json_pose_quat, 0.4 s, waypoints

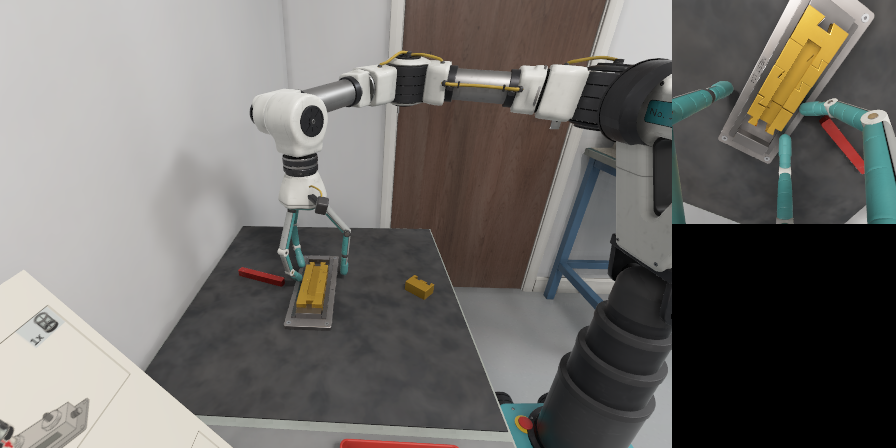R 627 -75 26, 0 0 -100, 100 -4 0, 70, tips 0 -71 200, 21 15 199, -23 15 200. Base. Camera 565 473 408, 1 -89 -46, -100 0 -2
{"arm": {"position": [0.627, -0.075, 0.026], "rotation": [0.002, -0.722, -0.692, 0.000], "gripper": 0.070, "thumb": [0.000, -0.071, 0.200], "index": [0.021, 0.015, 0.199], "middle": [-0.023, 0.015, 0.200]}, "base": [0.000, 0.000, 0.000]}

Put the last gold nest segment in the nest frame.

{"arm": {"rotation": [0.001, -0.722, -0.692, 0.000], "gripper": 0.067, "thumb": [0.000, -0.071, 0.199], "index": [0.022, 0.013, 0.200], "middle": [-0.021, 0.012, 0.199]}}
